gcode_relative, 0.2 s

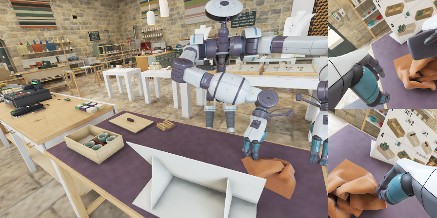R 788 89 899, 2 -1 -100, 80 -60 2, 0, tips 20 53 153, 33 60 154, 6 61 155. L 835 289 953, -1 0 -100, -94 34 1, 44, tips 21 -26 153, 30 -90 155, 6 -90 154. Base. Camera 1463 -105 1421, -88 -26 -39, -24 97 -11

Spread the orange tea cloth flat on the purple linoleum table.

T1 G91 G1 X-2.8 Y-2.3 Z0.3 A0.0 B0.0 C7.9 S0.0
T2 G91 G1 X35.4 Y-19.5 Z-9.1
